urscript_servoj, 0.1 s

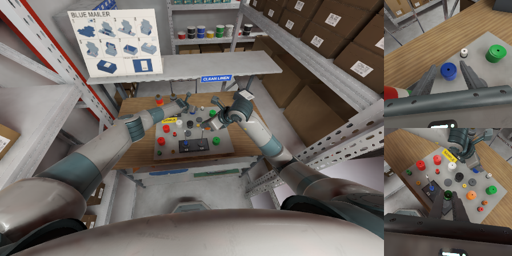R joints 26 28 -32 132 -140 96 14, 542 -109 250, 43 38 -82, 66 -75 0, 21. L joints 60 1 -87 42 -136 27 31, 850 -73 72, 62 -35 -70, -50 -87 0, 66. Torso joints 923. Base. Head -5 54. Camera 130 -8 798, 58 -5 -81, -9 -100 0
servoj([0.4586, 0.4928, -0.5524, 2.2969, -2.4364, 1.6758, 0.2366]) # right
rq_move(213) # right
servoj([1.0457, 0.0199, -1.5136, 0.7375, -2.3771, 0.4745, 0.5450]) # left
rq_move(124) # left
set_torso([0.923])
set_base([0.000, 0.000, 0.0000])
set_head([-0.0870, 0.9421])

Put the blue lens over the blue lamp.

servoj([0.4327, 0.4994, -0.5591, 2.2828, -2.4565, 1.6390, 0.2204]) # right
rq_move(225) # right
servoj([1.0279, -0.0185, -1.5215, 0.6402, -2.3266, 0.4188, 0.4809]) # left
set_base([0.000, 0.000, 0.0003])
